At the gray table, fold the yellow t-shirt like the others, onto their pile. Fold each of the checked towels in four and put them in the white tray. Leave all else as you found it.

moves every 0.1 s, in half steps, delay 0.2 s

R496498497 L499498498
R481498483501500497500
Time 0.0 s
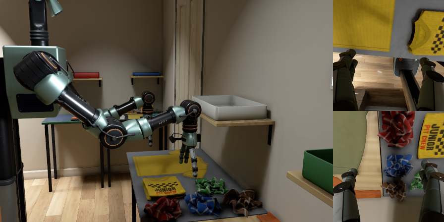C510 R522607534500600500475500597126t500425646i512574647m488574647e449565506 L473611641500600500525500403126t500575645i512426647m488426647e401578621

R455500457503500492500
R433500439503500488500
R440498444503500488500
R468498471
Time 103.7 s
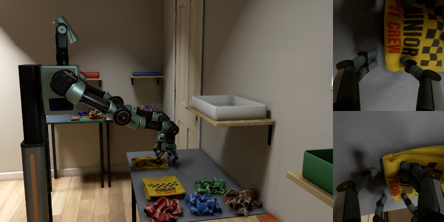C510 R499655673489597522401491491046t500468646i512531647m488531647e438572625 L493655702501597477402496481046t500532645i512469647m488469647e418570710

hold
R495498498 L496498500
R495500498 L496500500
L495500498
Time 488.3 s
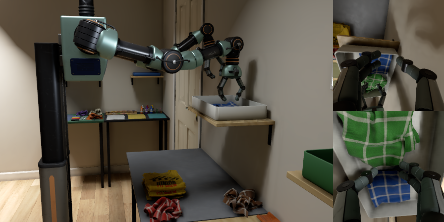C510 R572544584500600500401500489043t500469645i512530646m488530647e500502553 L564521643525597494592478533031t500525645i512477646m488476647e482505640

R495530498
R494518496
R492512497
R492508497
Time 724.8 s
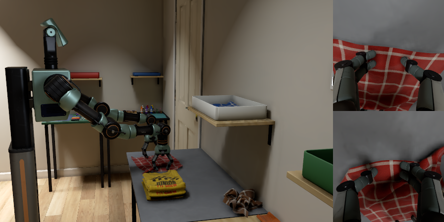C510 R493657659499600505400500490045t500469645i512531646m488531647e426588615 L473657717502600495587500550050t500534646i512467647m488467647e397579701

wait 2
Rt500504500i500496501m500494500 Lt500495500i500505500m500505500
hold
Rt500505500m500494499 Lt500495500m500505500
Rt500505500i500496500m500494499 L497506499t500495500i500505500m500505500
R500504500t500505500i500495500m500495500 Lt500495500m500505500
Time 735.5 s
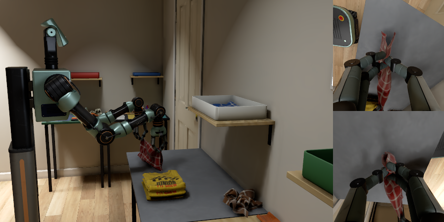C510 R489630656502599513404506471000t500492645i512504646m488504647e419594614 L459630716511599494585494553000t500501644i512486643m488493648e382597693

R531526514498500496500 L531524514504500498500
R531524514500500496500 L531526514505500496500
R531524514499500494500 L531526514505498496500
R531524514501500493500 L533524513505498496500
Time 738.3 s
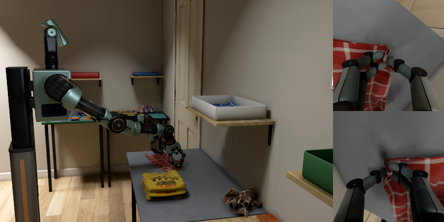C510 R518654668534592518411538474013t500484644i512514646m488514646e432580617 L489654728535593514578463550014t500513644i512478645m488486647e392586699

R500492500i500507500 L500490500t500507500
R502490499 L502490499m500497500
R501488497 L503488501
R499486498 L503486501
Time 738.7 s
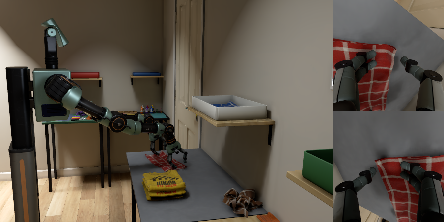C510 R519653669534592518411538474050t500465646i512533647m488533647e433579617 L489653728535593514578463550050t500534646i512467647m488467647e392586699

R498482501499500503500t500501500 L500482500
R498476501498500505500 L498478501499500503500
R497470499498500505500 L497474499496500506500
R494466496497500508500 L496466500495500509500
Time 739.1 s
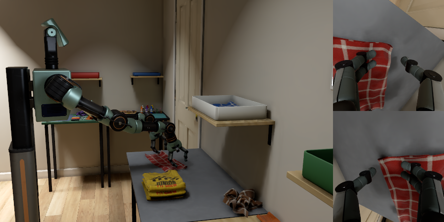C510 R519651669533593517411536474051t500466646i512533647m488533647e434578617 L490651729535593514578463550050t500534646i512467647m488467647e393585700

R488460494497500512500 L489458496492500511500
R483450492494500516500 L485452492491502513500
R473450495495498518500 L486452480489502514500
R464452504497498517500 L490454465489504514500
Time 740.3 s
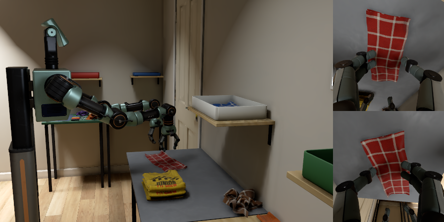C510 R502630672502599514404506472050t500466646i512533647m488533647e433576620 L485631710512599492587494549050t500534646i512467647m488467647e400576697

R497496499
hold
hold
hold
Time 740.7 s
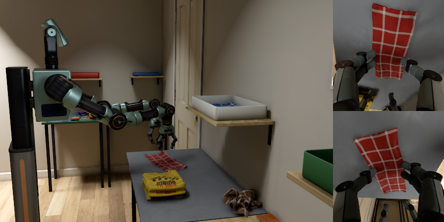C510 R499630672499599514404503472050t500466646i512533647m488533647e432577621 L484630707510599489587497548050t500534646i512467647m488467647e400575696

B504500500
B513500500
B527500500
B539500500
B547500501
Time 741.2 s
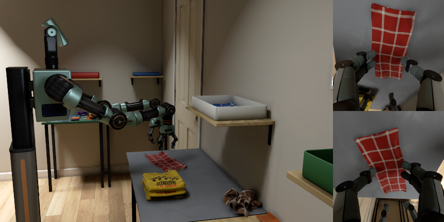C510 R500629672499599514404503472050t500466646i512533647m488533647e434577622 L485629707510599489587496548050t500534646i512467647m488467647e402575697

B547500501
B544500500
B532500500
B519500500
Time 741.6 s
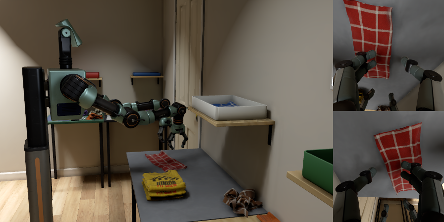C510 R518630680499599514404503472050t500466646i512533647m488533647e451576629 L503630715510599489587497549050t500534646i512467647m488467647e419575704

hold
hold
hold
hold
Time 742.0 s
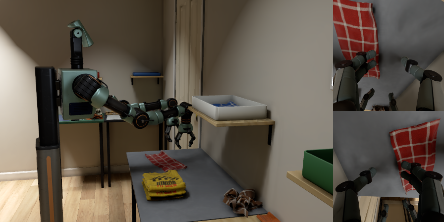C510 R526630684499599514404503472050t500466646i512533647m488533647e458577632 L512630719510599489587497548050t500534646i512467647m488467647e427576707

hold
hold
hold
hold
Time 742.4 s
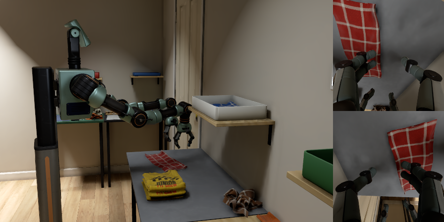C510 R525630683499599514404503472050t500466646i512533647m488533647e458577632 L510630718510599489587497548050t500534646i512467647m488467647e427575708

hold
hold
R495512485498500496500
R492524473496498491500
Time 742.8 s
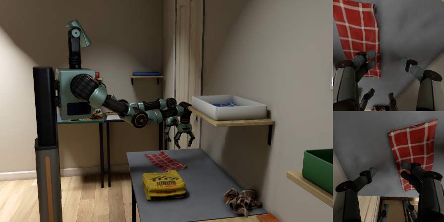C510 R525630683499599514404503472050t500466646i512533647m488533647e458577632 L511630718510599489587497548050t500534646i512467647m488467647e427576708

R489534468495498489500
R491532471495498489500
R492534473495500489500
R493538477495500489500
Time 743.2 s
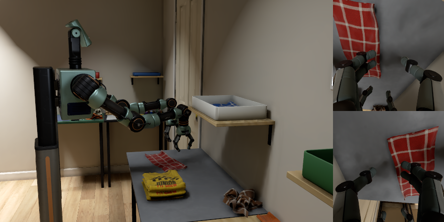C510 R525634679504599512404507471050t500466646i512533647m488533647e454583631 L511630718510599489587497548050t500534646i512467647m488467647e427575708

R496540482496500491500
R498542486496498491500
R498542490497500493500
R497542493497500493500
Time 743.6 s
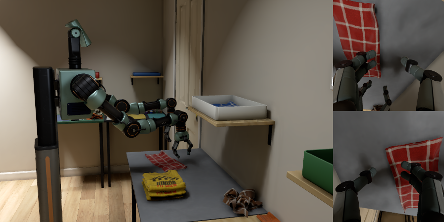C510 R524642674510599509405513471050t500466646i512533647m488533647e449589629 L511630718510599489587497548050t500534646i512467647m488467647e427575708

R499542494497500493500
R498540496497500495500
R499524498
hold
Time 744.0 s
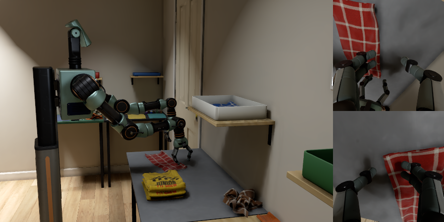C510 R524652673515599506406517470050t500466646i512533647m488533647e446592628 L511630718510599489587497548050t500534646i512467647m488467647e427575708

hold
hold
hold
hold
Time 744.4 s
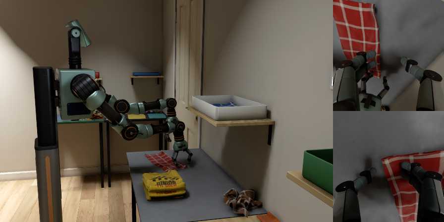C510 R524655673517598505406517470050t500466646i512533647m488533647e446592628 L511630718510599489587497548050t500534646i512467647m488467647e427575708

hold
R498496501
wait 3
R499500498
hold
R503500501
R504498503
R506498504
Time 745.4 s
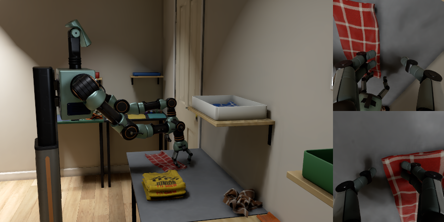C510 R524655673517598505406517470050t500466646i512533647m488533647e447592628 L511630718510599489587497548050t500534646i512467647m488467647e427575708

R506498504
R506496504
R505496502
R505498502
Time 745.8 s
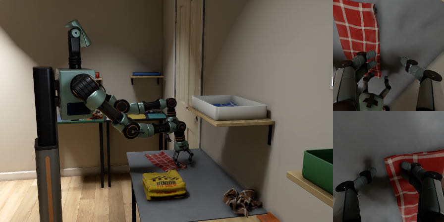C510 R526656674517598505406517470050t500466646i512533647m488533647e449590628 L511630718510599489587497548050t500534646i512467647m488467647e427575708

R508498503
R508496503
R505498502
hold
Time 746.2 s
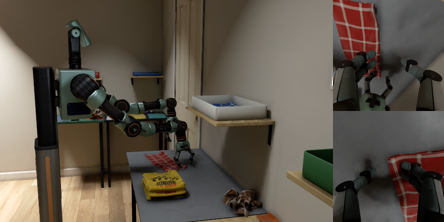C510 R528655675517598506406517470050t500466646i512533647m488533647e451588629 L511630718510599489587497548050t500534646i512467647m488467647e427575708

hold
R497496499
hold
hold
R497500499
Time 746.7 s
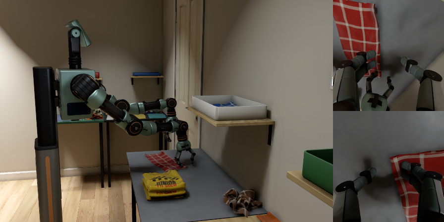C510 R529655675517598505406517470050t500466646i512533647m488533647e452586629 L511630718510599489587497548050t500534646i512467647m488467647e427575708

R497502499
hold
hold
R500498500
R505498502
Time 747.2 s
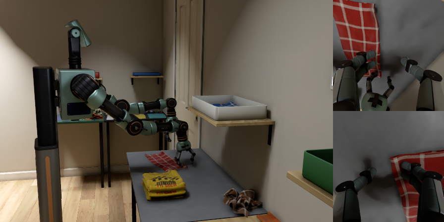C510 R529656675517598506406517470050t500466646i512533647m488533647e453586629 L511630718510599489587497548050t500534646i512467647m488467647e427575708

R508498503
R508498503m500499500
R505498502i500499500
R505498502
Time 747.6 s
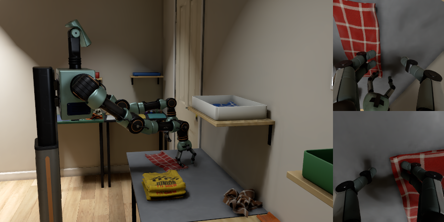C510 R530656676516599505406517470050t500466646i512533647m488533647e454584629 L511630718510599489587497548050t500534646i512467647m488467647e427575708

R505498502
R505498502
R505498502
R506498504
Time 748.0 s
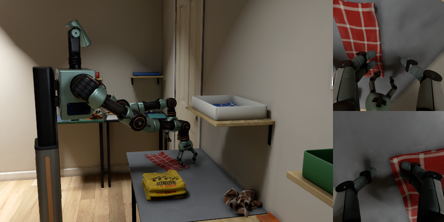C510 R532656677516599505406517470050t500466646i512533647m488533647e457580630 L511630718510599489587497548050t500534646i512467647m488467647e427575708

R506498504
R505498502
Ri500501500
hold
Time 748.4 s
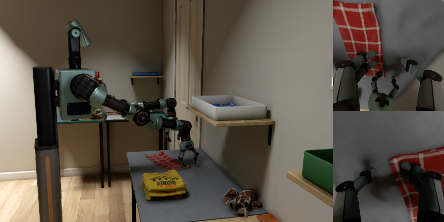C510 R534656678516599505406517470049t500466646i512532646m488533647e461574631 L511630718510599489587497548050t500534646i512467647m488467647e427575708

hold
R496480497
R495460498
R493446499
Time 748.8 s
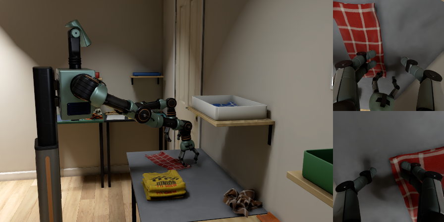C510 R535656678516599505406517470050t500466646i512533646m488533647e463571632 L511630718510599489587497548050t500534646i512467647m488467647e427575708

R488442499501500502500m500501500
R486442502502500504500
R482444509503500507500
R478448515505500511500
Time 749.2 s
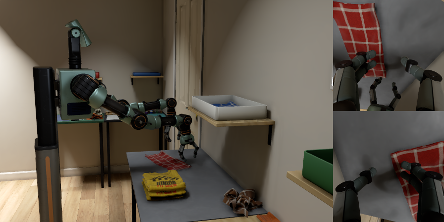C510 R534645678516599506406517470050t500466646i512533646m488533647e458579631 L511630718510599489587497548050t500534646i512467647m488467647e427575708

R475448518507502514500
R472454520508502516500
R469458523509500518500
R474468519507500514500
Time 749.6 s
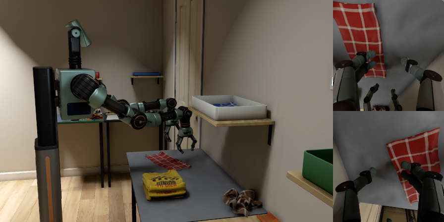C510 R529635681508599510405510472050t500466646i512533646m488533647e457579632 L511630718510599489587497548050t500534646i512467647m488467647e427575708

R485480510
R494494501
hold
hold
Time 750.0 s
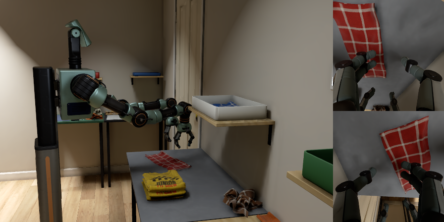C510 R525630685500599514404504472050t500466646i512533646m488533647e458576633 L511630718510599489587497548050t500534646i512467647m488467647e427575708

hold
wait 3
B499502499
B498509494
B496519488
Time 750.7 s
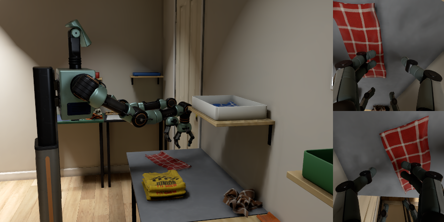C510 R525630685500599514404504472050t500466646i512533646m488533647e458576633 L511630718510599489587497548050t500534646i512467647m488467647e427575708

R494498501 B493530481
R492498506500500500500 B490539475
R493496503 B489548469
B488555464
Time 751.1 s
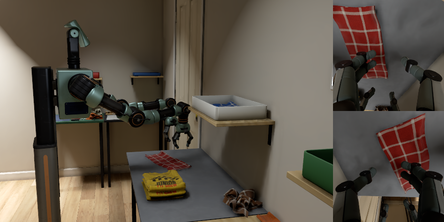C510 R522630685500599514403504476050t500466646i512533646m488533647e454576636 L509630719509599489589497545050t500534646i512467647m488467647e425576711

B487560461
B486565457
B485568456
B485570454
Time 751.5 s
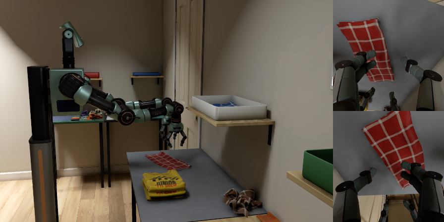C510 R512630688501599514401503486050t500466646i512533646m488533647e440576645 L503630724508599488594497535050t500534646i512467647m488467647e419575723

B485569455
B486568456
B486563459
B487559461
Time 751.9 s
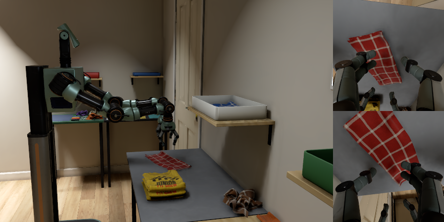C510 R501630693503599514400504499050t500466646i512533646m488533647e424576660 L496630730507599487597497522050t500534646i512467647m488467647e413575740

B488554464
B489547469
B491537476
B493528482
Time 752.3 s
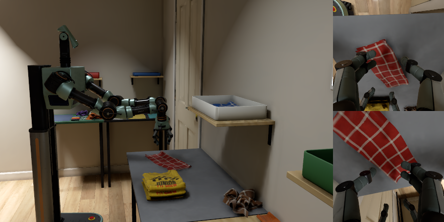C510 R492630698505599513401504510050t500466646i512533646m488533647e412576674 L492630735505599486599497512050t500534646i512467647m488467647e410575755

B496518488
B498508494
B500506495
B500513487
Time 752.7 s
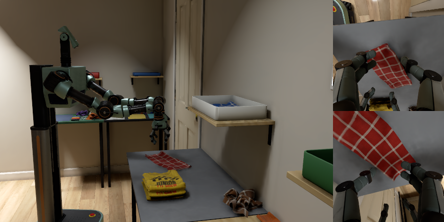C510 R489630701506599513401504515050t500466646i512533646m488533647e406576682 L490630738504599486600497507050t500534646i512467647m488467647e409575763

B500526475
B500538466
B501548457
B502556449
